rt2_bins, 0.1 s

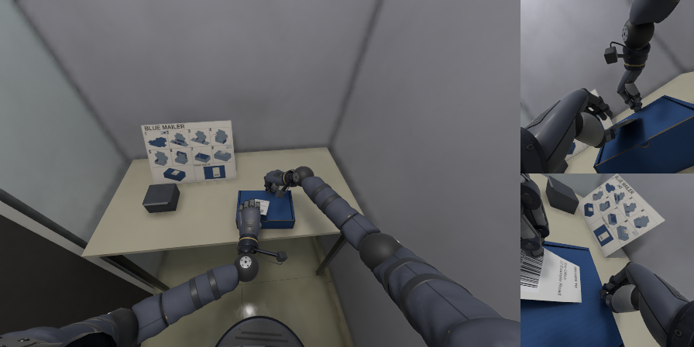R 647 -12 90, 9 11 -99, 63 76 14, 0, tips 15 45 123, 21 52 126, 4 49 125, -12 51 122, -28 53 109. L 510 40 138, 75 -1 -66, -66 -4 -75, 21, tips 15 -29 124, 21 -65 125, 4 -65 126, -13 -65 122, -28 -67 109. Base. Camera 128 4 747, 69 4 -73, 5 -100 0

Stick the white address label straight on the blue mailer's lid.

0 128 128 128 128 128 128 255 128 128 128 128 128 128 128 128 128 128 128 128 128 128 128 126 142 131 129 134 122 199 128 128 128 128 128 128 128 128 128 128 128 128 128 128 128 128 128 128
